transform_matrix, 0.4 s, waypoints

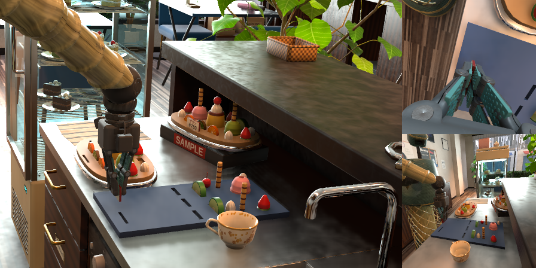R 592 -310 69, 0 0 -100, 98 22 0, 4. Base. Camera 466 -1687 657, 21 93 -31, 98 -19 8
matrix: -0.220 0.975 0.000 0.592 0.975 0.220 0.001 -0.310 0.001 0.001 -1.000 0.069; gripper: 0.004
base: 0.000 0.000 0.000

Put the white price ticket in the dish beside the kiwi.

matrix: -0.212 0.977 -0.004 0.560 0.977 0.212 0.022 -0.171 0.023 0.000 -1.000 0.079; gripper: 0.000
